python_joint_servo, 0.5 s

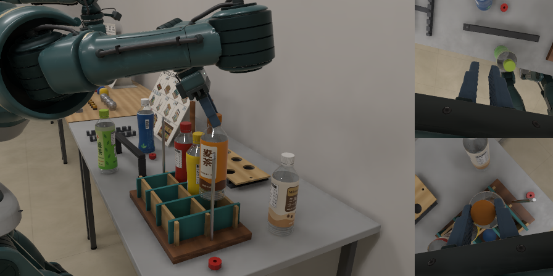R joints 109 59 -103 131 -104 101 118, 398 -285 1035, 30 -36 -89, -76 -65 1, 31. L joints 135 55 -120 110 -73 84 29, 444 264 1112, 17 2 -98, -33 -94 -8, 16. Torso joints 405. Base. Camera -190 -791 1262, 70 63 -33, 67 -74 2
right.servo_j([1.905, 1.035, -1.792, 2.286, -1.817, 1.758, 2.065])
right.gripper.move(0.031)
left.servo_j([2.352, 0.954, -2.095, 1.915, -1.268, 1.464, 0.504])
left.gripper.move(0.016)
torso.move(0.405)
base.move(0.000, 0.000, 0.000)

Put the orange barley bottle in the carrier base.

right.servo_j([1.853, 1.033, -1.823, 2.300, -1.890, 1.726, 2.088])
right.gripper.move(0.000)
